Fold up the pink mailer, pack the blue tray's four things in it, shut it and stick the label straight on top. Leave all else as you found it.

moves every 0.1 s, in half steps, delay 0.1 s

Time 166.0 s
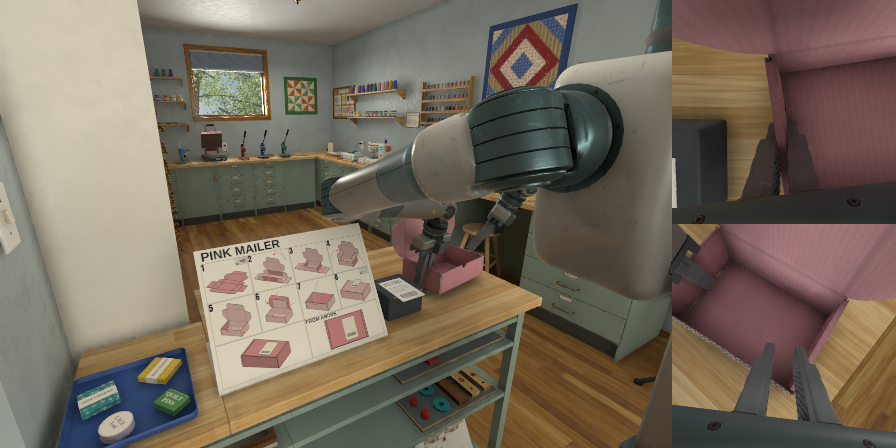C517 R610611513448583518539505592022e721515491 L566633495487598516580501560008e503550441

R452492434521466544500
R448498439515478541500
R447502445513488537500
R451504451510494534500
R454504457508500529500
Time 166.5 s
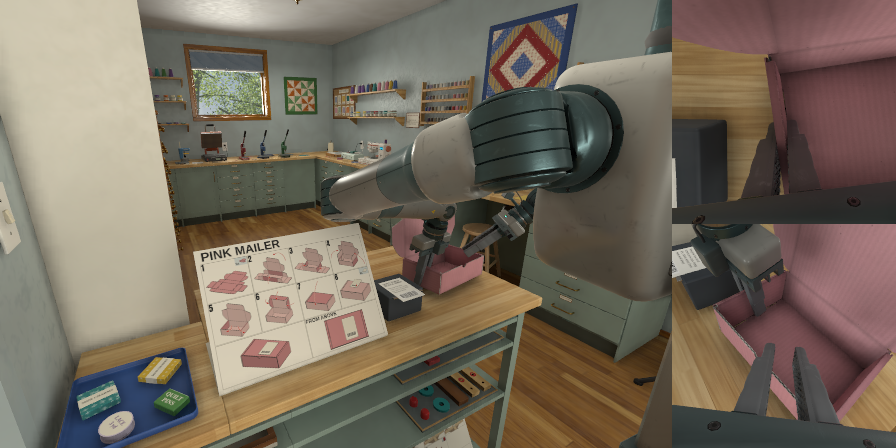C517 R600610501423562514518501598022e729533483 L566633496487598516580501560008e503550441

R458502464507502526500
R460502464506504525500
R459504466506504525500
R459504466504506524500
R457506465506506525500
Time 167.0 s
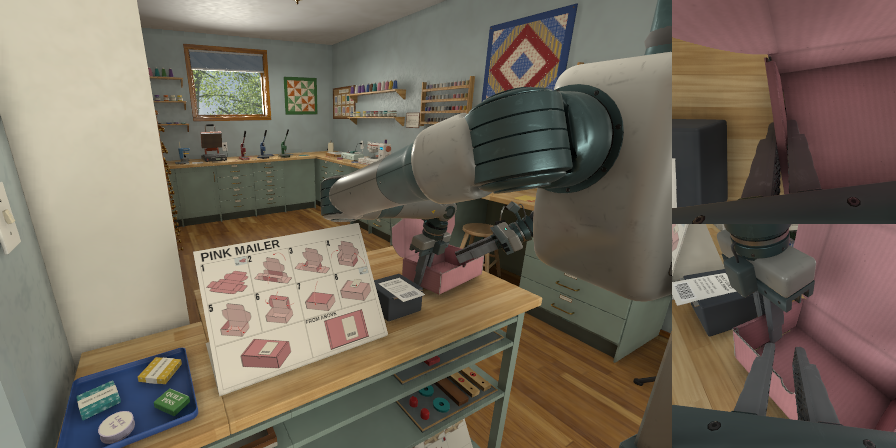C517 R592612494413547517519500598022e731555473 L566633495487598516580501560008e503550441

R460506464506506525500
R469506472505506518500
R484502483504504511500
hold
hold
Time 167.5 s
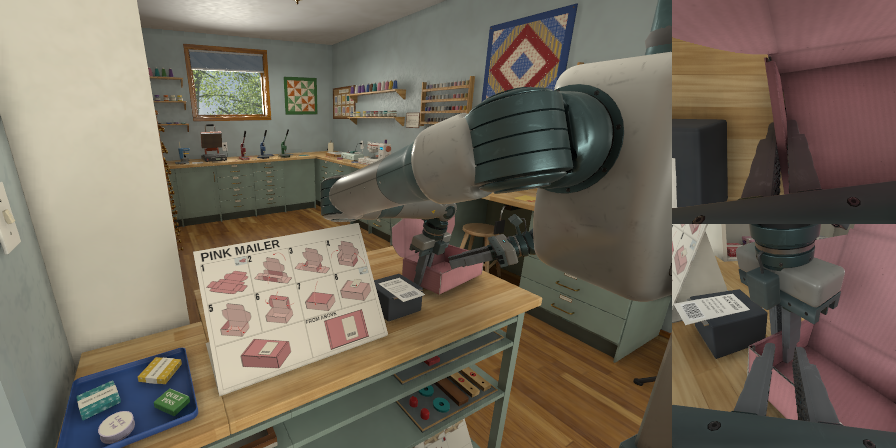C517 R586613488409535521522500597022e730573461 L566633495487598516580501560008e503550441

hold
hold
R499498497500500500497 L499502497500500500507
L499508497500502500500
R499498497500500500497 L499514497
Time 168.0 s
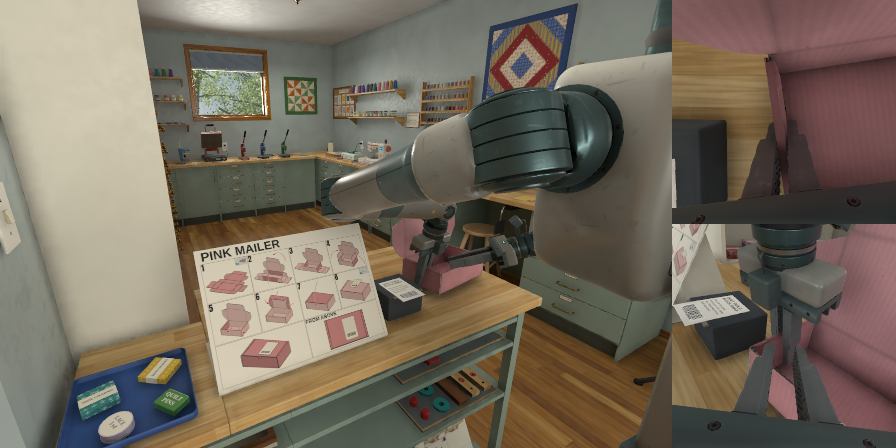C517 R586613488408534521522500597019e730573460 L566633496487598516580501560009e504550441

R495498497 L499514497503502499507
R473500491500502500497e476534490 L499512497
R448500483e454562480 L499508497
R437502474500502500497e445576471
R443502470e448570470
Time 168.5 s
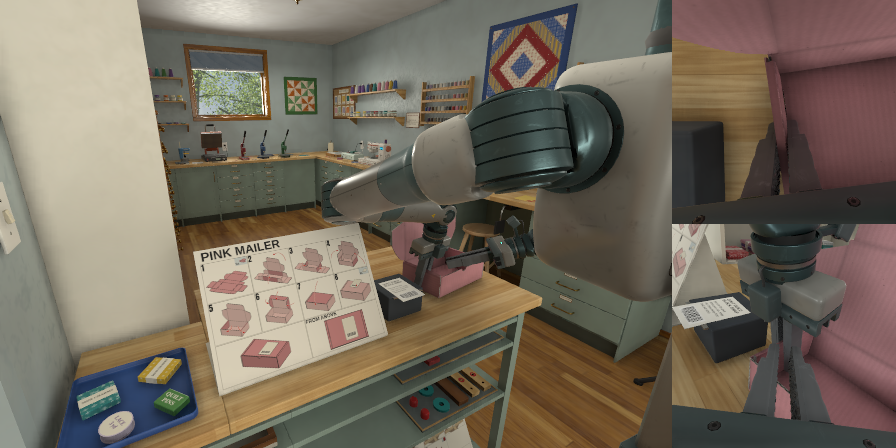C517 R581613487409534522523500597009e724580458 L566636495487598517581501559009e504551440

R460506473500502500497e460554472
R475510479e472540475
R487514487500500500497e483528480
R493516492
R497518496 L498498499
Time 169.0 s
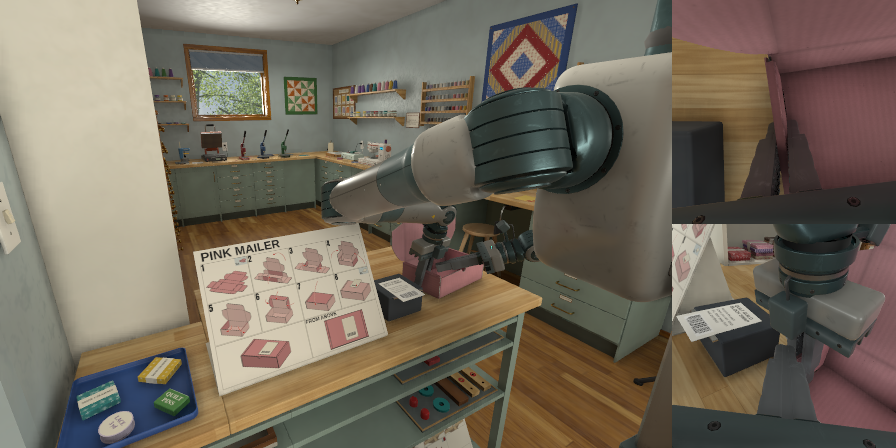C517 R574615483409534522524501597000e719589453 L566636495487598517581501559009e504552440

R499516497e494512486
R499516497e495514484
R499516497e493514483 L499498497
R499518497
R499520497 L501494498499500497507
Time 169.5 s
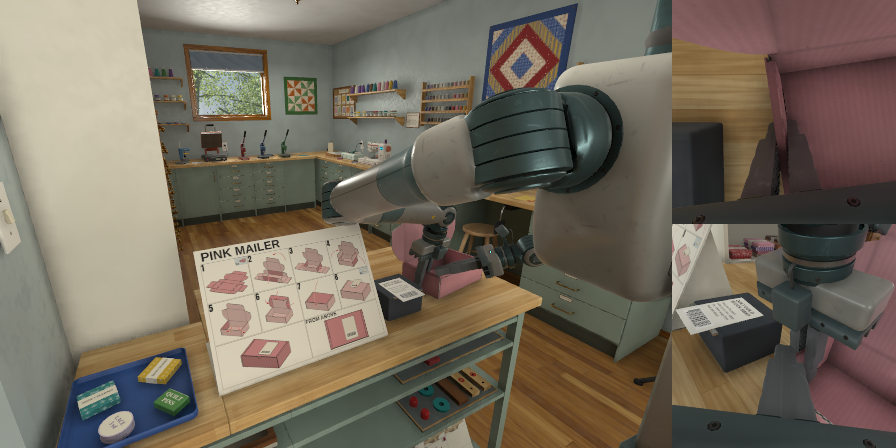C517 R574618483408534522523501597000e718591449 L565637496487598517581501559009e504552440

hold
R502516496
L499494497
hold
hold
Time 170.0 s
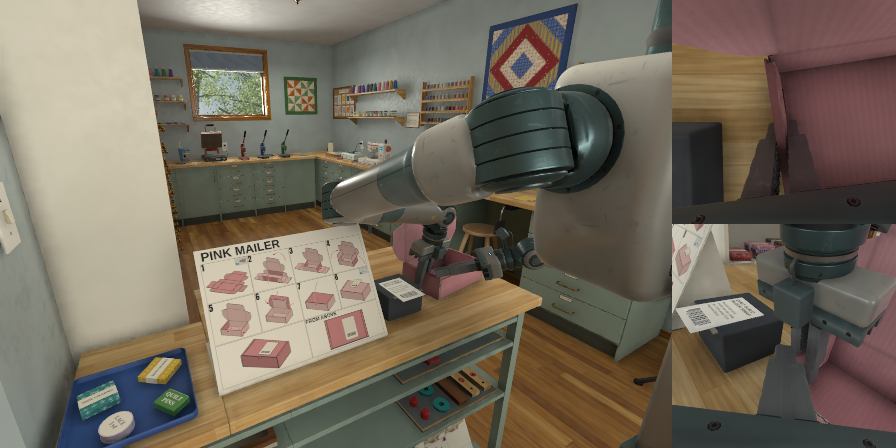C517 R574618483408532522523501597000e718592449 L566637496487598517581500559009e504552440

hold
hold
L499494497500500500515
hold
hold
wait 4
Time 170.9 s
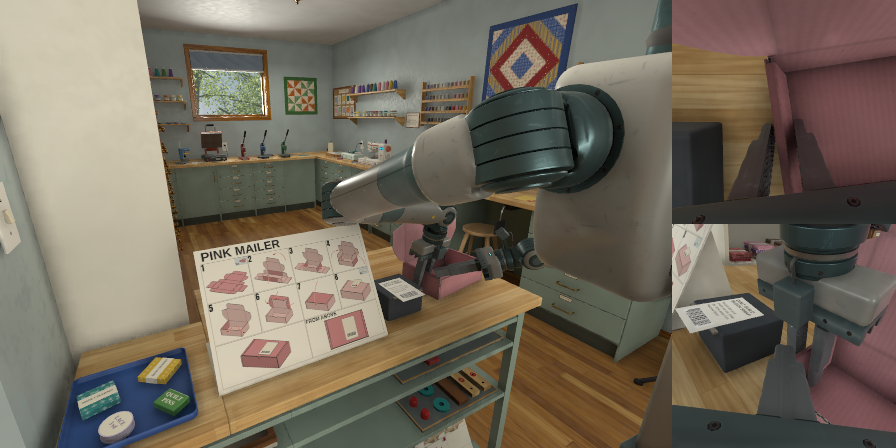C517 R573619483408532522523500597000e718592449 L566636496487598517581500559024e504552440

hold
hold
hold
R504508497
R504502497e498506495
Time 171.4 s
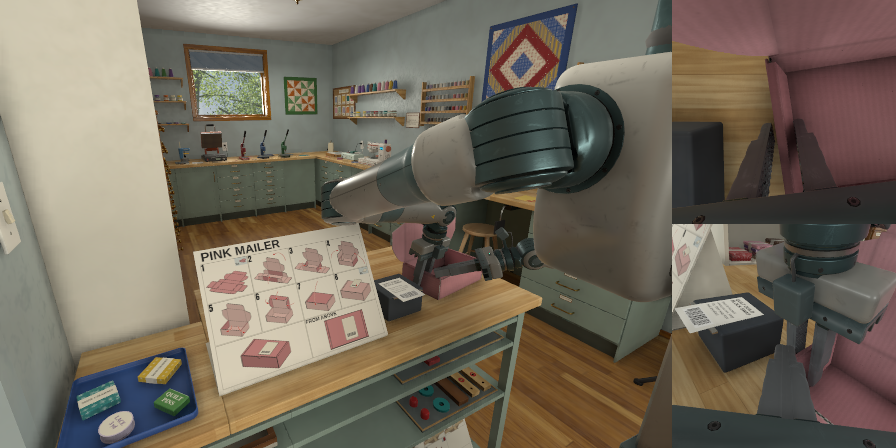C517 R573619483408532522523500597000e718592449 L566636495487598517581500559024e504552440

R504492497
R504484497
R503476499e498506495
R501472498
R499476497
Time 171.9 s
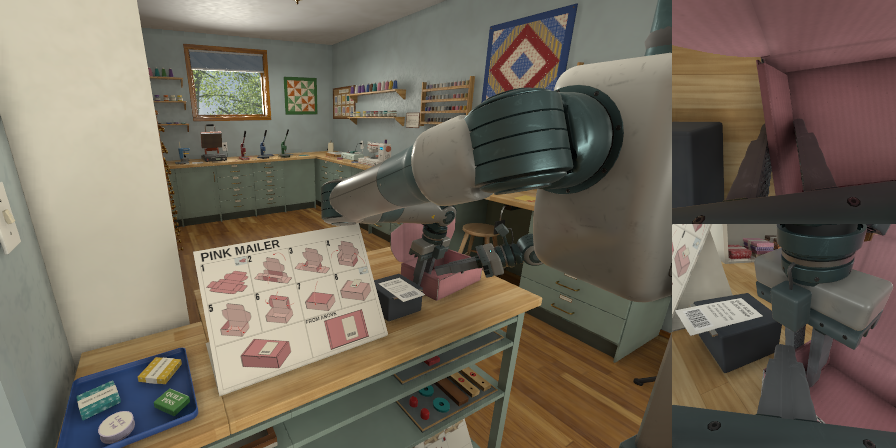C517 R574616483409534522523501597000e718593447 L566636496487598517581500559024e504552440

hold
hold
R499496497
hold
hold
L499498497500500500497
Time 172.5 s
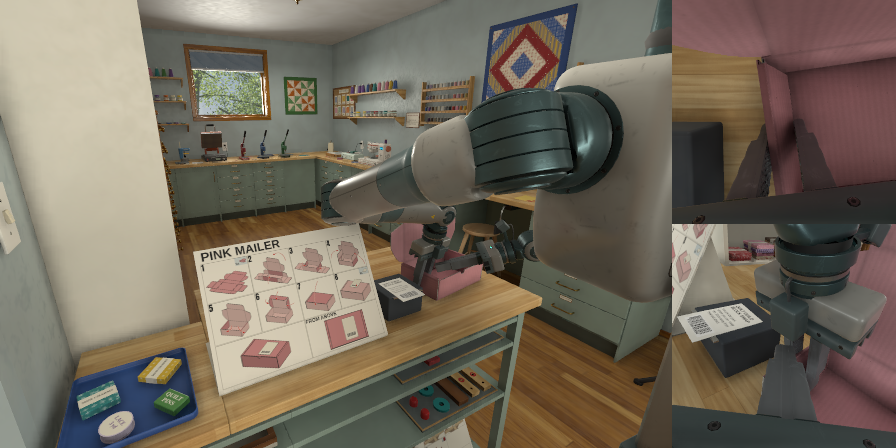C517 R574614483409534522523501597000e718593447 L566636496487598517581500559024e504552440

L499496497
L499496497500500500497
L499494497
L499496497500500500497
hold
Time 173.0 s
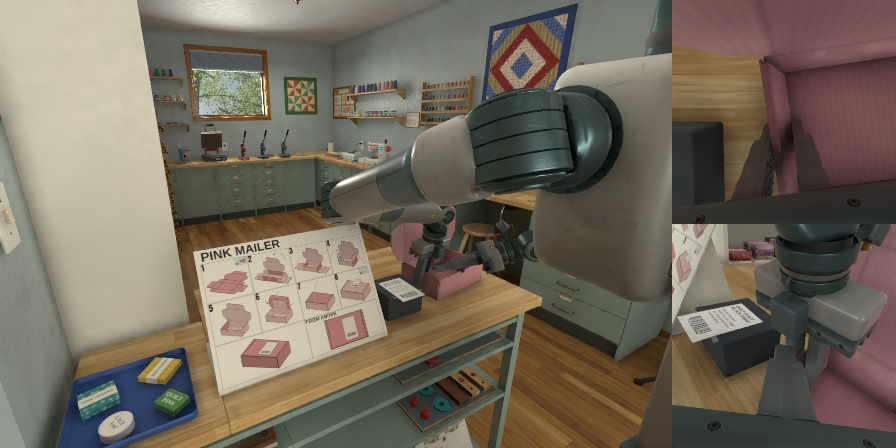C517 R574614483409534522523501597000e718593447 L566636495487598517581500559016e504552440

L499498497500500500497
hold
L499498497500500500497
hold
L499498497500500500497
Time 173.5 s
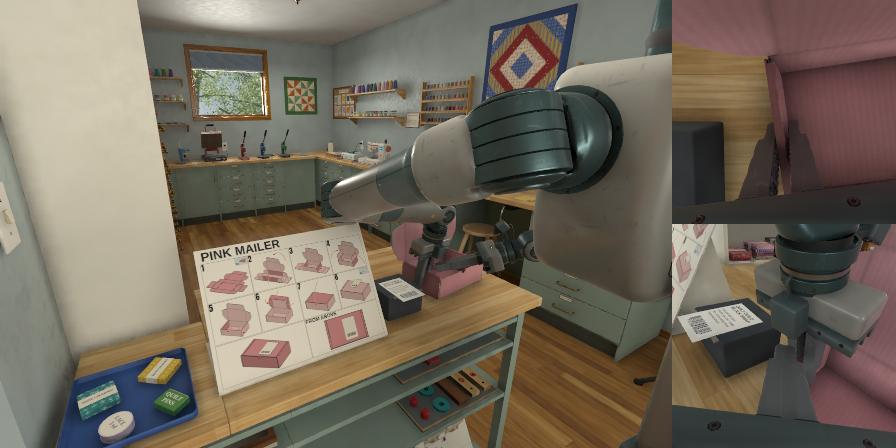C517 R574614483409534522523501597000e718593447 L566636495487598517581500559011e504552440

hold
hold
hold
hold
R500502500489504504500
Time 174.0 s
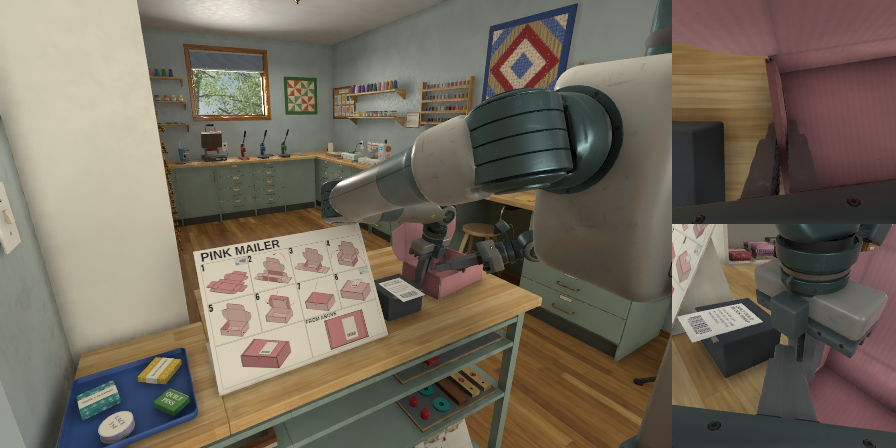C517 R574614483409534522523501597000e718593447 L565636495487598517581501559009e504552440

R503508504479508505500
R503514504479508505500
R501518503 L499500497
R498518499
R499518497 L499502497
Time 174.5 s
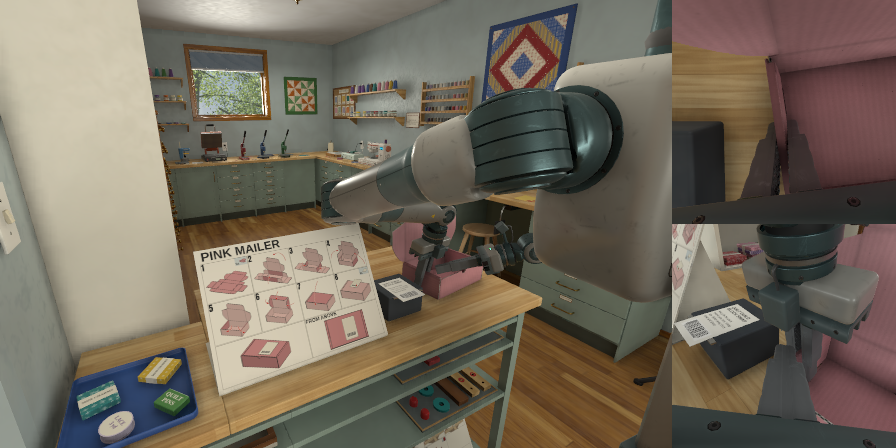C517 R575617484408534522527511596000e718594445 L565636495487598517581500559009e504552440

R499518497 L499502497
R499516497 L499504497
R499516497 L499506497
R500518496
R500522496 L501508498
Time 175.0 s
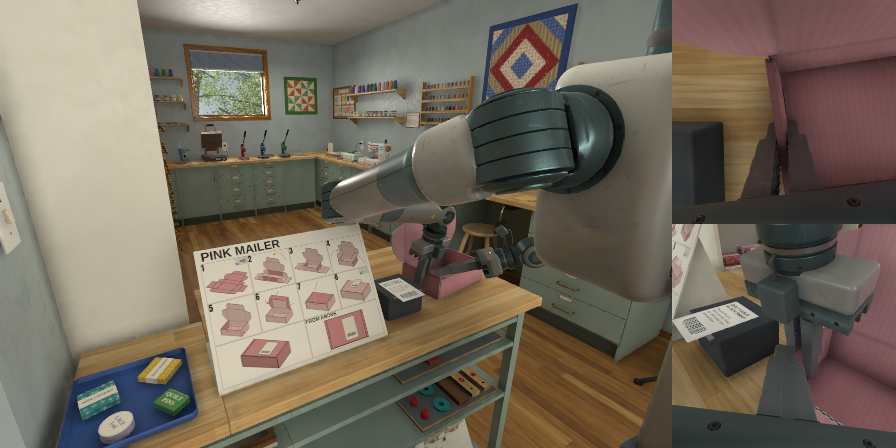C517 R574618484408532522527511596000e718595445 L565636495487598517581500559009e504552440

R500524496
L501508498
hold
hold
hold
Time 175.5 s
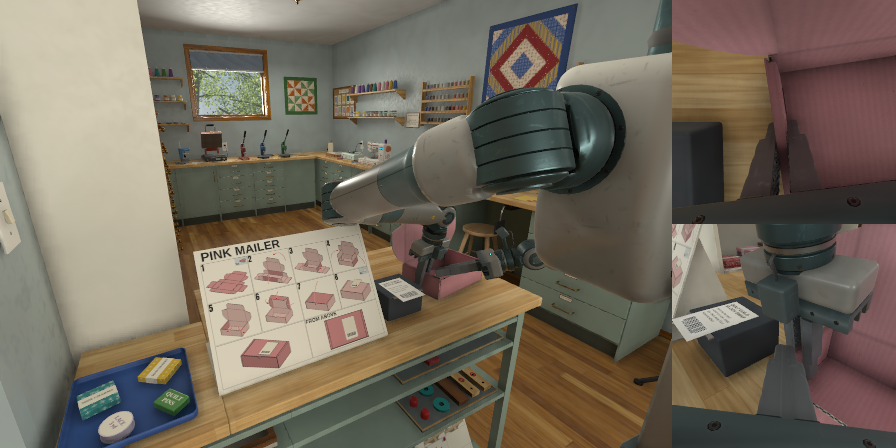C517 R574619484408531522527511596000e718595444 L565637495487598517581500559009e504552440

R500510496 L499506497500500500515
R500502496
R499492497 L498504499
R502480496
R508474497
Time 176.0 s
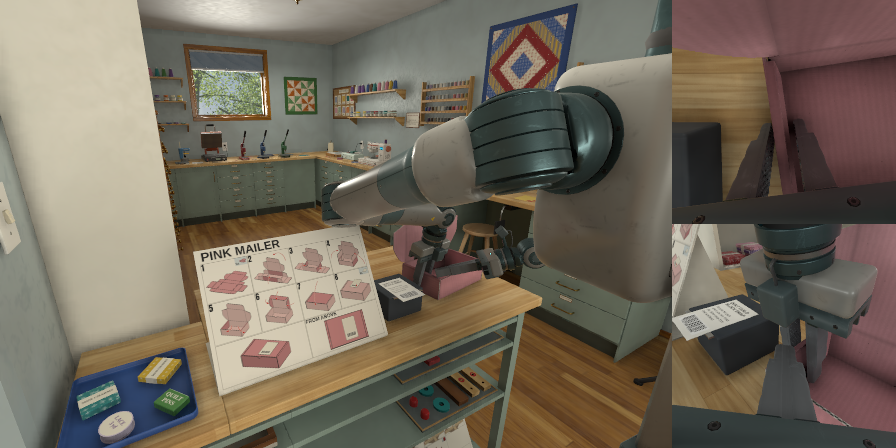C517 R575618484408534522527511596000e718595444 L565638496487598517581500559024e504553440

R516474499501500498500
R528482503
R531488504 L501498498
R525492503
hold
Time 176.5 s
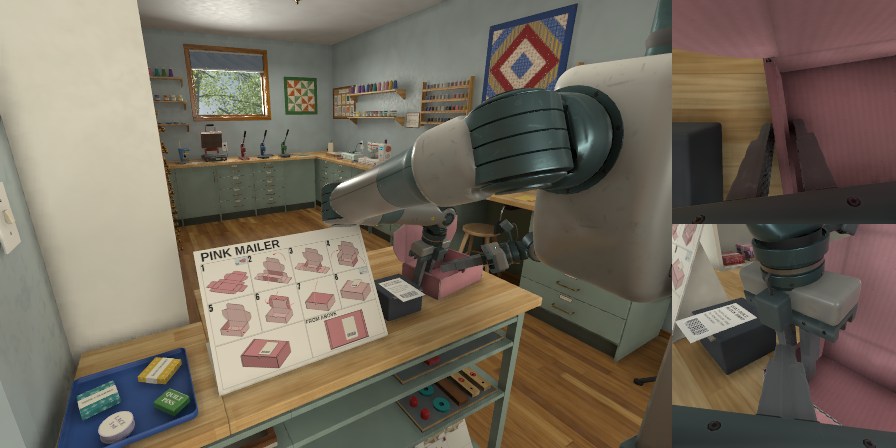C517 R579615485409534522527511596000e722592445 L566638496487598517581500559024e504553440

hold
hold
hold
R523498503501500498536
R549494509500500496500
R584488524499496488500e573408543
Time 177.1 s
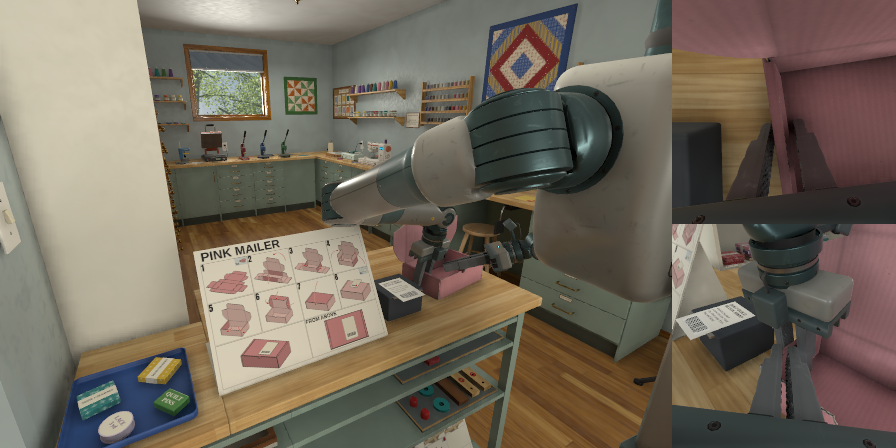C517 R583615486409535522527511596036e726589446 L565638496487598517581500559024e504553440

R603482535499492479500e583368567 L499496497
R600476550502486470500e569350590 L499488497
R584474555502480461500e543352597 L499478497
R572470558502476454500 L499468497
R568466569499480444500 L497446496
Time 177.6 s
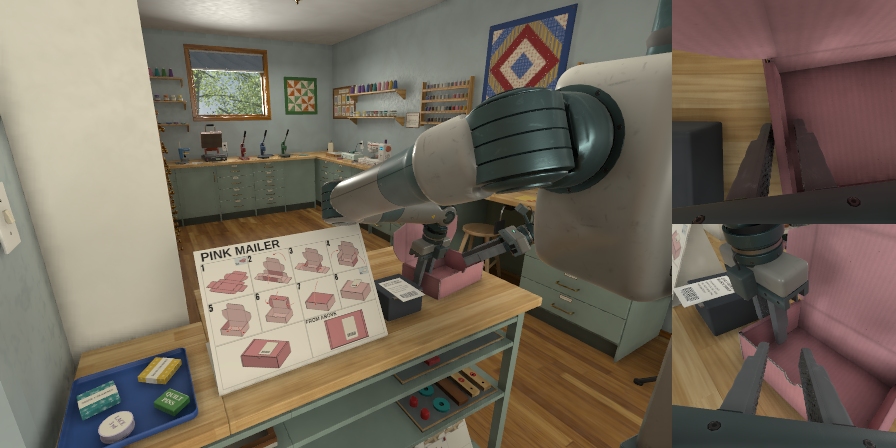C517 R601611496416553514520505598036e738562461 L566635496487598517581500559024e503551440

R571460582493488432500 L498422495
R564456587487502427500 L499398493
R556454590484518423500 L501388489498500499500
R546456587482532424500 L507388463493500496500
R541456589483538425500 L512394430485502490500e473448500
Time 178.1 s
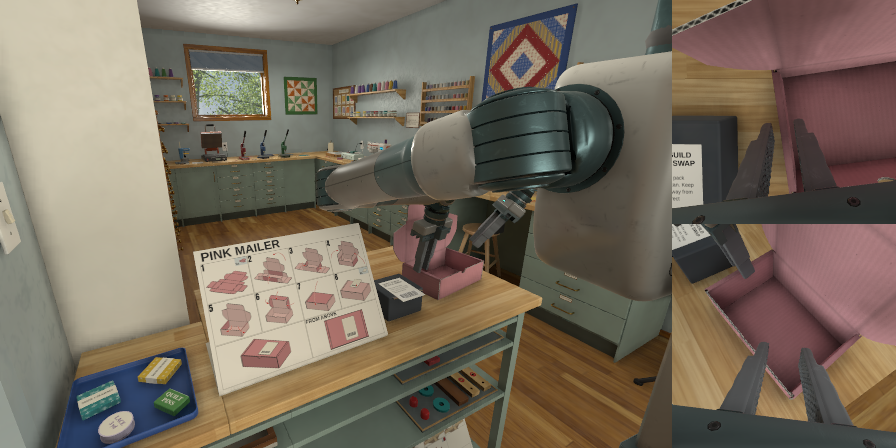C517 R613603513451587509524503597036e727548480 L566617494488598516581500559024e500542442

R531450596485526426500 L492412403485504490500e449454482
R524442601486506429500e342436603 L463432390487504491500
R510438597487474440500e349428589 L431452386491506496500
R500440587486448455500 L413464388495508497500
R491446576486430471500 L404472388496508498500
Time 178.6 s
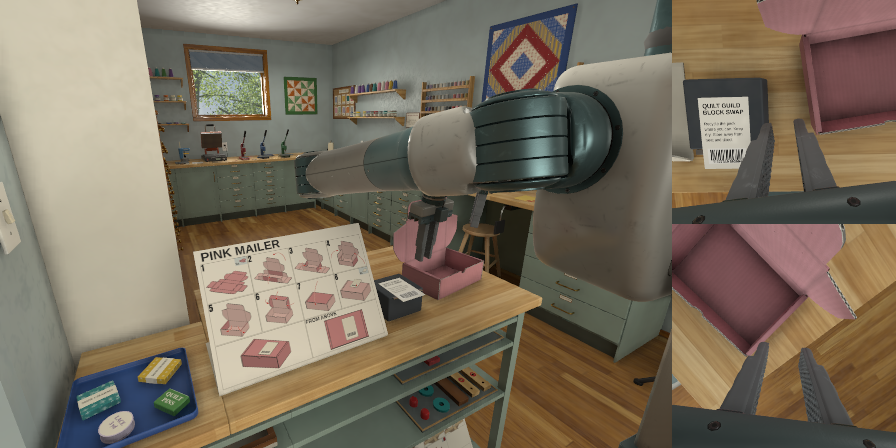C517 R618593533493600501522501597036e700536498 L559603474493599510583500556024e486534433

R486452569486422482500 L401478389498510499500
R479458561490418488500 L397480391497510501500
R471464555495418493500 L394482394497510501500
R462474541501420498500 L390484397497510501500
R455482529506426505500 L389486400498512499500e411474356
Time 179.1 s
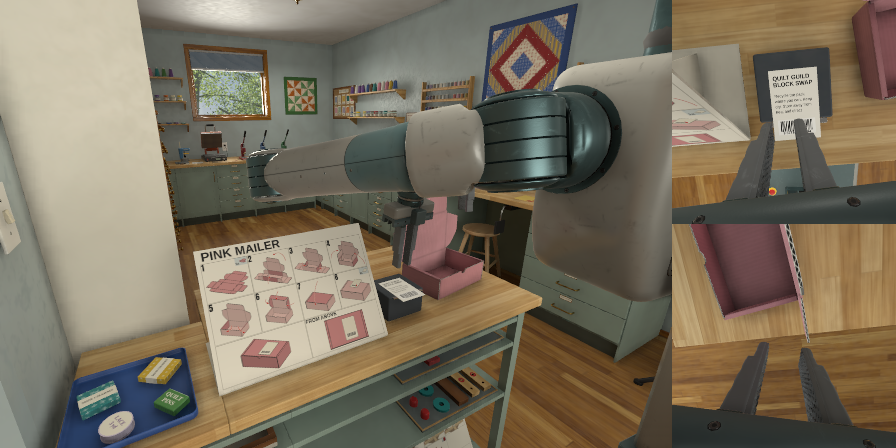C517 R613585546504600493468508594036e682527504 L538599453494599509586500550024e465531410

R459488515507440508500 L387488404500514500500e420470347
R470492507507456508500 L385490408499514502500e426464339
R483494503 L383492411499516502500
R491496500504488502500 L381496415499516502500
R497498501 L380498418500516500500
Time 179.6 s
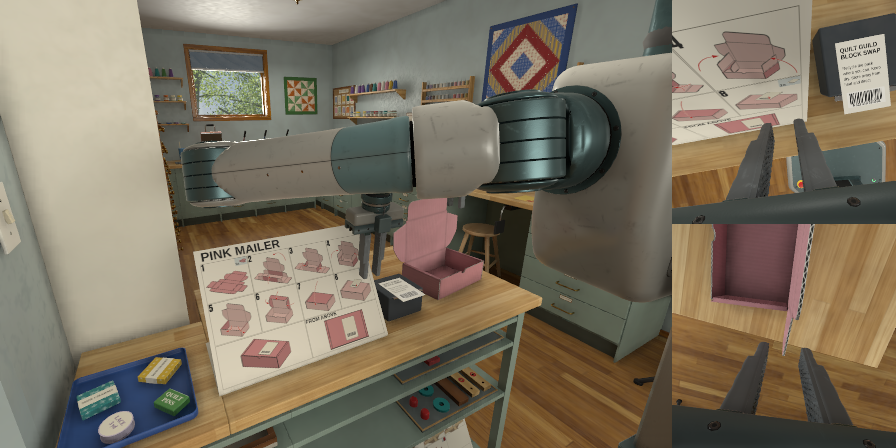C517 R607584548501600498442503581036e678526504 L515597434495599510591500541024e451524376

L378498422500516500500
L376498421500518500500
L376498421499518502500
L376500421499518502500
L377500424499518502500
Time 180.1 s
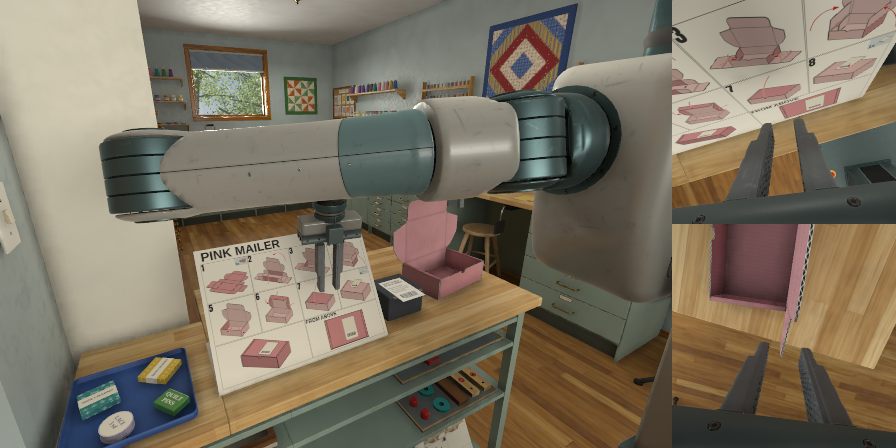C517 R607584548502600498441502581036e678526504 L490597419497599510595500530024e449518339

L377500424499518502500
L377498424499518502500
L377498424499518502500
L375498423499518502500
L377500424500518500500e532482418
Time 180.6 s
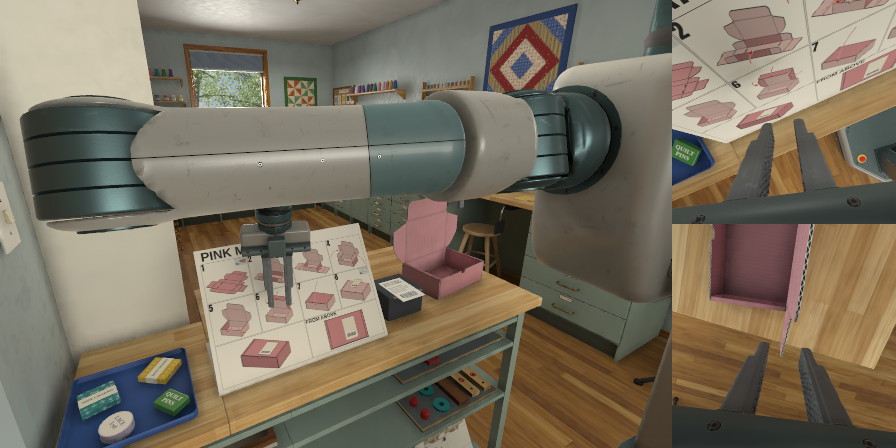C517 R607584548502600498441502581036e678526504 L465598403498599510598500518024e456512314

L375502427500518500500e528488434
L371506436500520500500e521496452
L367512448501520503500
L364522464501520503500
L362530477499520502500
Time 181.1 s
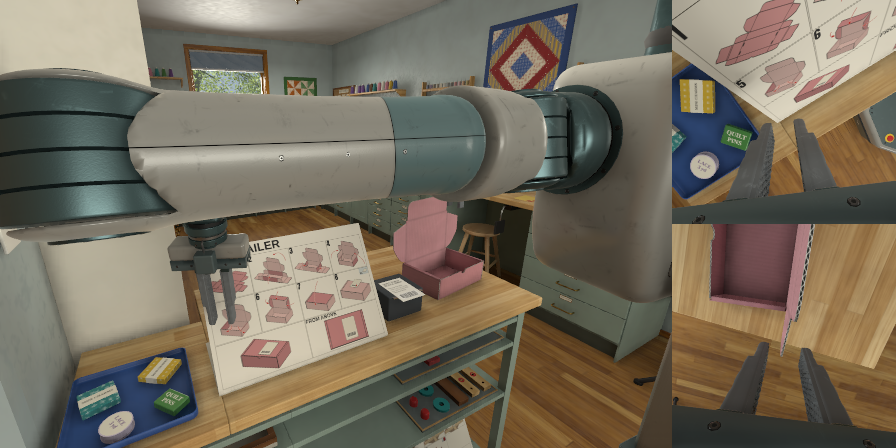C517 R607584548502600498441502581036e678526504 L438600391500599511600500505024e460510304

L363536493499520502500
L366542505499520502500
L373554522501518503500
L384566536501516503500
L403580552501514503500
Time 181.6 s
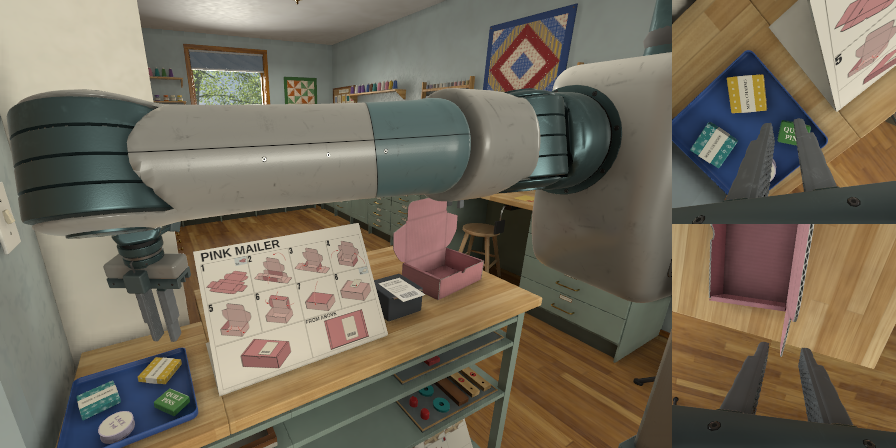C517 R607584548502600498441502581036e678526504 L411610392502599511600499492024e454514318

L423588567
L445584567500506504500
L463570557498504504500
L480544537
L493522519
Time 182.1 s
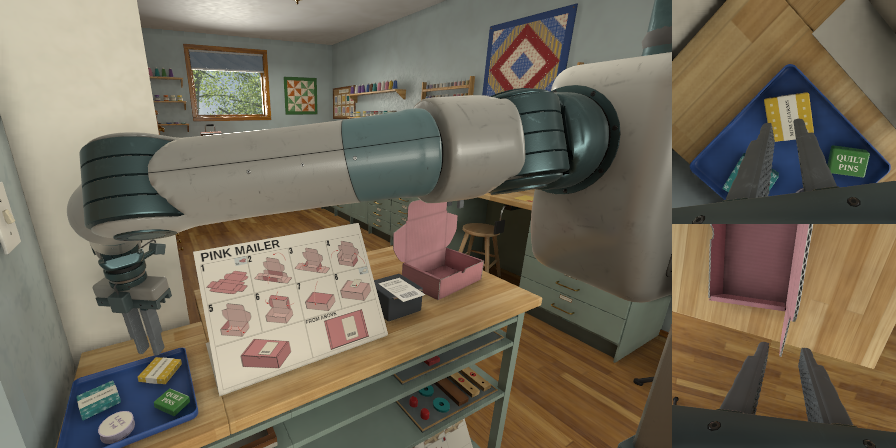C517 R607584548502600498441502581036e678526504 L399625403502599510599499487024e449522338

hold
hold
hold
L504498502
hold
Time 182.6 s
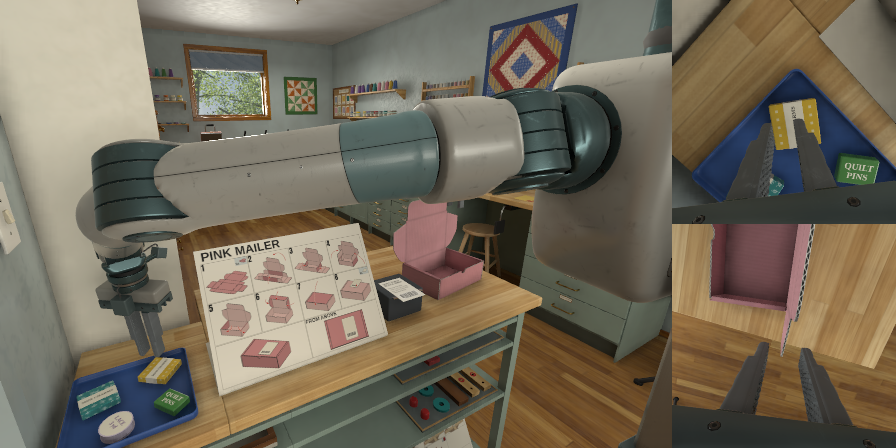C517 R607584548502600498441502581036e678526504 L398627404501600510599500487024e449523340

hold
R505498498 L506496501
R507498499 L508496502
hold
hold
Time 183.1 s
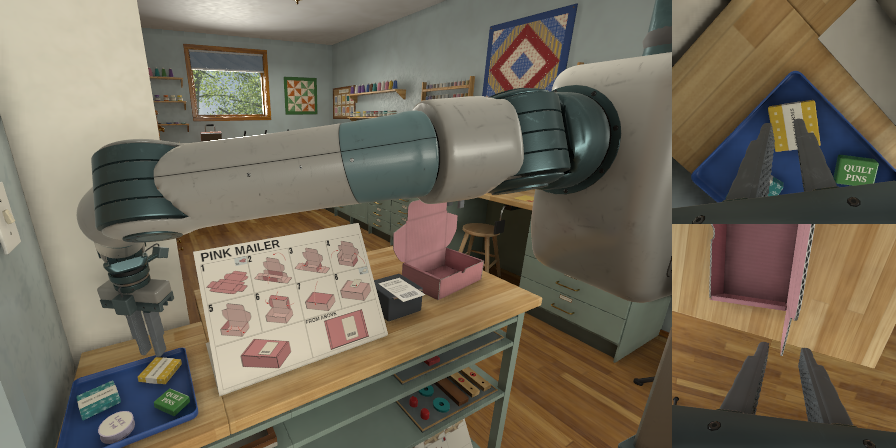C517 R607584548502600498441502581036e678526504 L399627405501600510599500487024e449523340

hold
L503496499
hold
L503496499500500500540
L503496499502500501540
L503496499502500501540
L503496499500500500518
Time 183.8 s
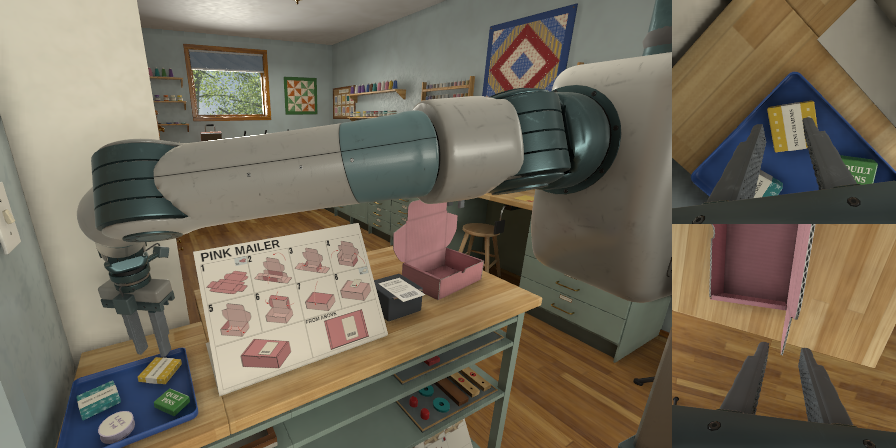C517 R607584548502600498441502581036e678526504 L399626405501599510599500487065e449523339

hold
hold
L504498497
L511506492
L520516483502500501500
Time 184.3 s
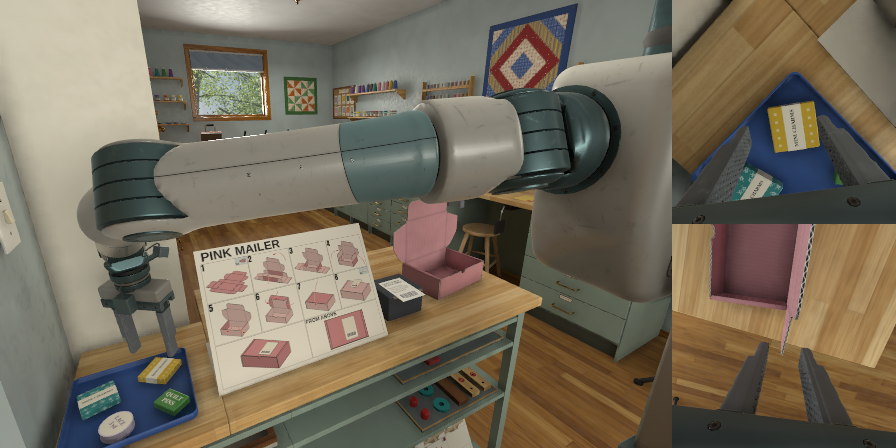C517 R607584548502600498441502581036e678526504 L399626405501599510599500487078e449523339

L520532483
L515544487
L509550495
L504550497e498518530
L503534499
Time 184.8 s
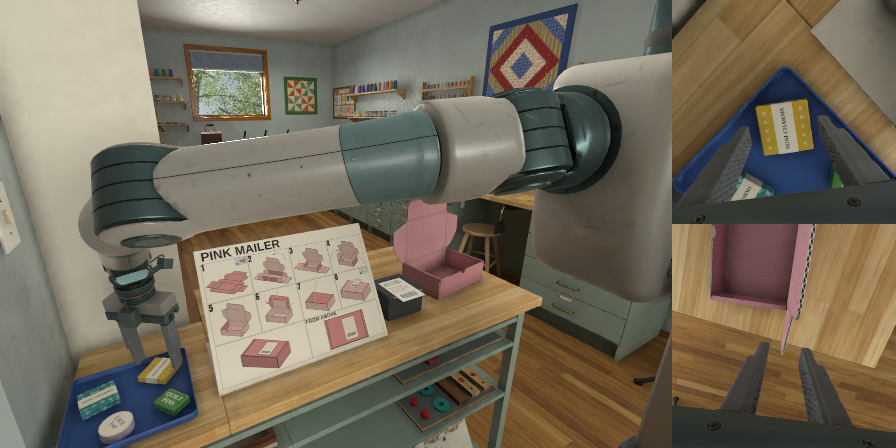C517 R607584548502600498441502581036e678526504 L401634403501599511599500487078e450525340

hold
hold
R504498497
hold
L503498499
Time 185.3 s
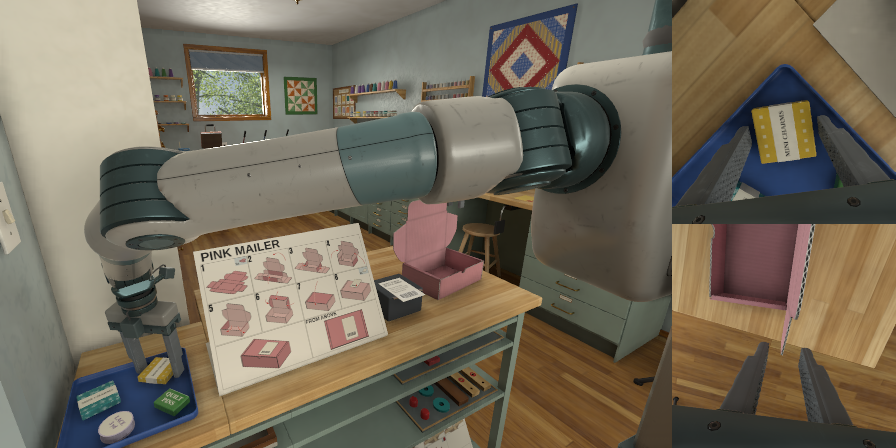C517 R607584548502600498441502581036e678526504 L401638403501599511599501487078e449525341

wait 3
L502498496
hold
hold
L503496499
hold
hold
L503496499500500500497
hold
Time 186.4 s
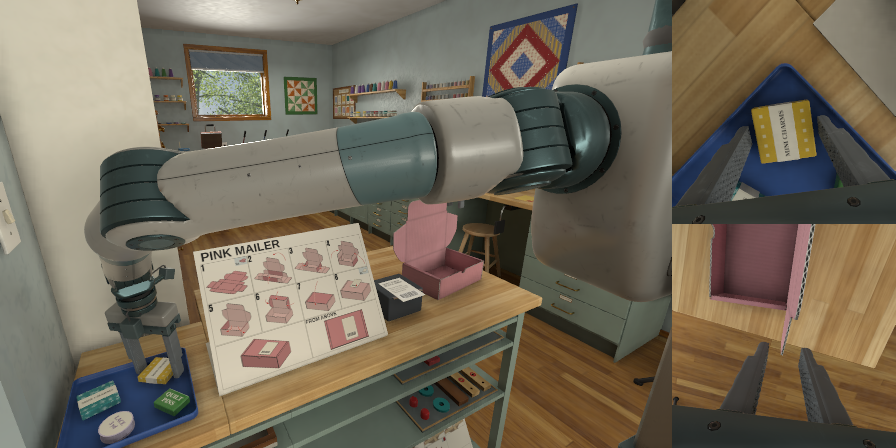C517 R607584548502600498441502581036e678526504 L401638403501599511599500487078e449526341

L503496499500500500497
hold
L503496499500500500497
hold
L503498499500500500497
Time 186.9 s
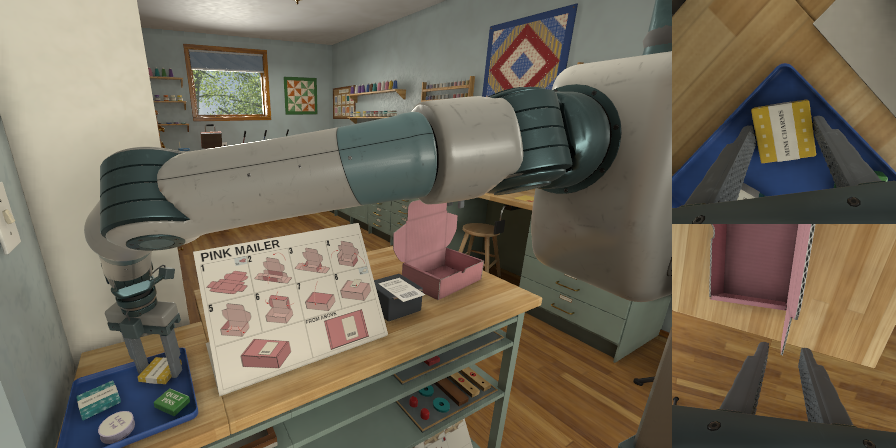C517 R607584548502600498441502581036e678526504 L401638403501599511599500487069e449526341

hold
L503498499500500500497
hold
L503496499500500500497
hold
L503496499500500500497
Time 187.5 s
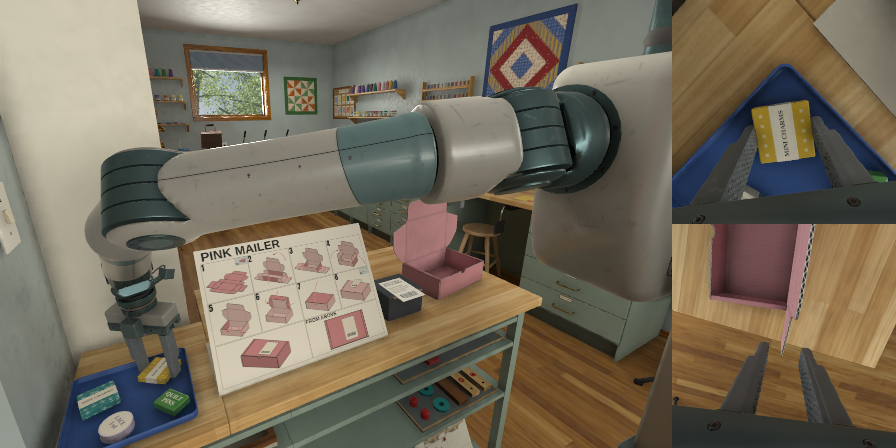C517 R607584548502600498441502581036e678526504 L401638403501599510599500487062e449526341

L501496498500500500497
L501496498500500500497
hold
L503486499502500501497
L503466499
L504436496
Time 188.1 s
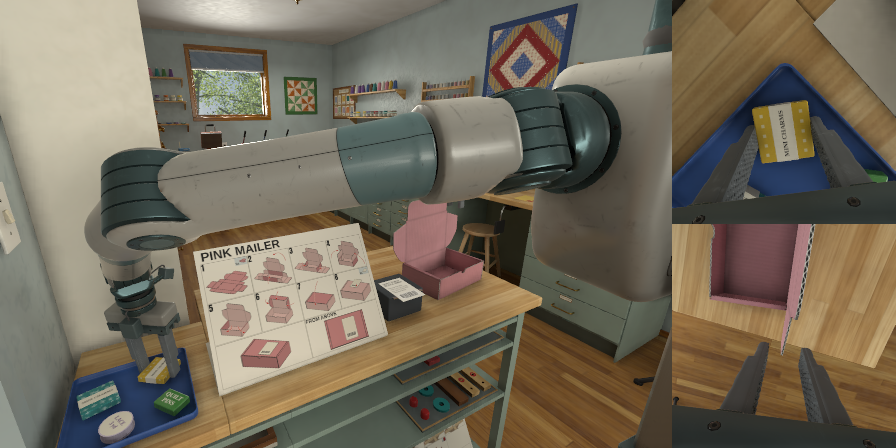C517 R607584548502600498441502581036e678526504 L401637403501599511599500487060e449525340

L509408487500500500497
L519392471500498500500
L533388447500496500500
L552394434500494500500
L577404431498490499500
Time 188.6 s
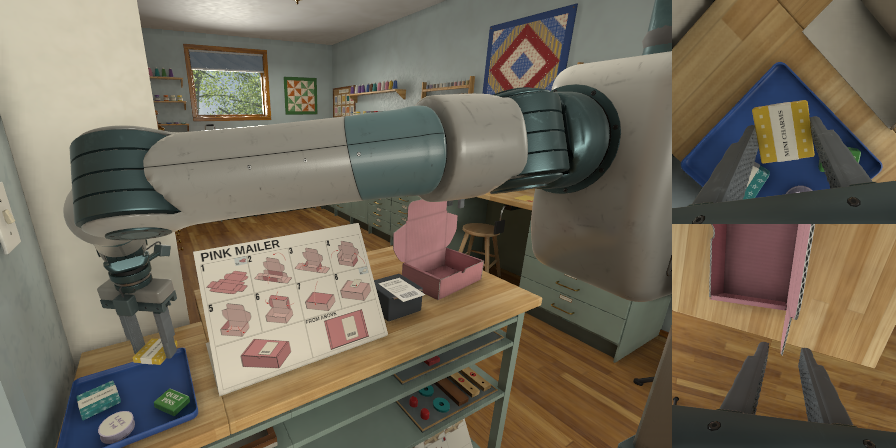C517 R607584548502600498441502581036e678526504 L404619398501599511599501488060e452516325

L601416445498488499500
L621430464500484500500
L633442483501482498500e530482426
L640452496501480498500e525492445
L642458510499480497500
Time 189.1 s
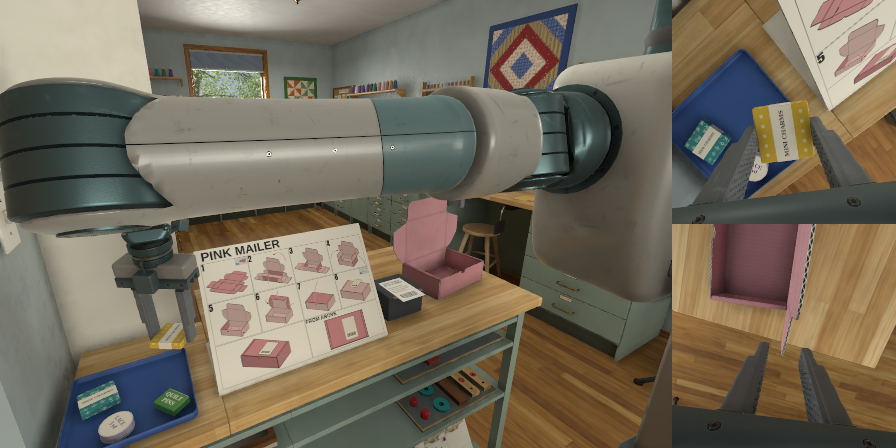C517 R607584548502600498441502581036e678526504 L425604389499599511600501498060e459510306

L644466524499480497500
L642474539501480498500
L639484553501480498500
L636488563501482498500
L633492570499482497500
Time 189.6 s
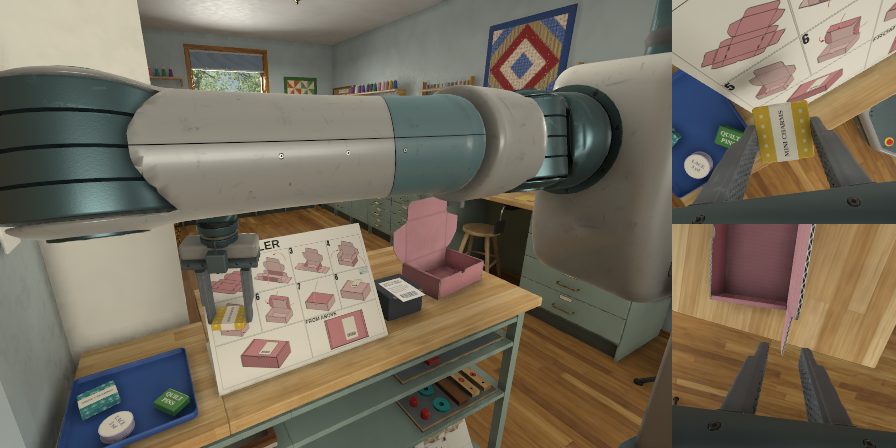C517 R607584548502600498441502581036e678526504 L453599396498599511599501512060e459511307

L632494572499482497500
L631496573501482498500
L629496573501482498500
L628496574501482498500
L628496574501482498500e472532651
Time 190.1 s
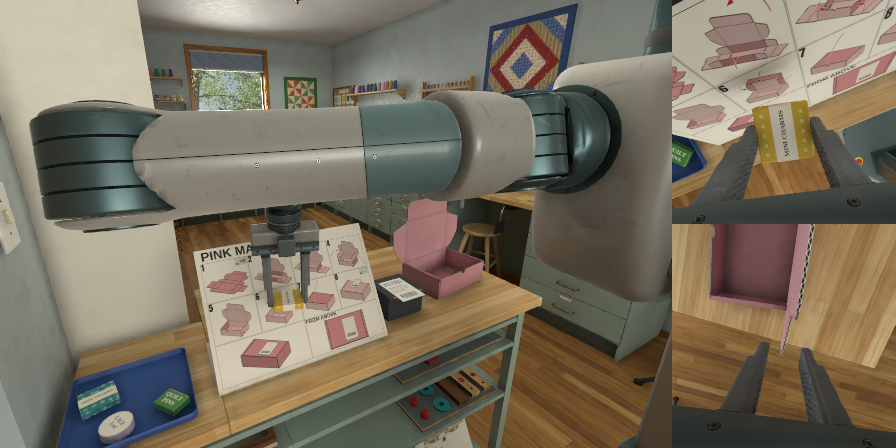C517 R607584548502600498441502581036e678526504 L478598411497599510597500524060e451516328

L628496574500482500500e478532663
L628494574500482500500e488528674
L629494573500482500500
L629496573500482500500
L628496574501482498500
